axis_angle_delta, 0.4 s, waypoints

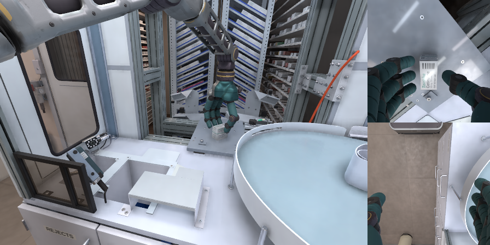R 640 127 299, 0 0 -100, 0 100 0, 202, tips 0 -119 232, 37 116 235, 0 116 235, -37 116 235. L 364 995 98, -1 0 -100, 70 -71 0, 61, tips 0 46 232, 37 -43 235, 0 -44 234, -37 -44 235. Camera 382 153 449, -23 89 -38, 97 25 0

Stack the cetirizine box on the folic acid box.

right position: 0.0 0.0 0.0; rotation: 0.74 -0.68 -0.01 0.1
left position: -0.9 -1.8 9.7; rotation: -0.86 0.49 0.14 0.1; gripper: 6.1; thumb: 0.0 0.0 0.0; index: 0.0 -0.1 0.0; middle: 0.0 0.0 0.0; ring: 0.0 0.0 0.0
